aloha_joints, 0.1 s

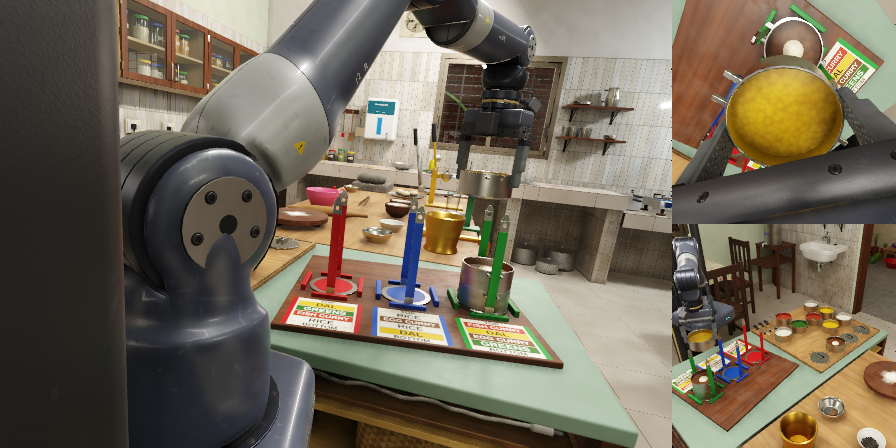R joints 39 49 39 0 92 5, 519 -375 268, 0 1 -100, -70 -72 -1, 95. Torso joints 497. Base. Camera -231 -127 316, 98 3 -22, 5 -99 9
[0.688, 0.857, 0.686, 0.007, 1.599, 0.086, 0.87, 0.497, 0.000, 0.000, 0.000]

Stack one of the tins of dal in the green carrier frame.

[0.724, 0.929, 0.584, 0.009, 1.627, 0.048, 0.76, 0.497, 0.000, 0.000, 0.000]
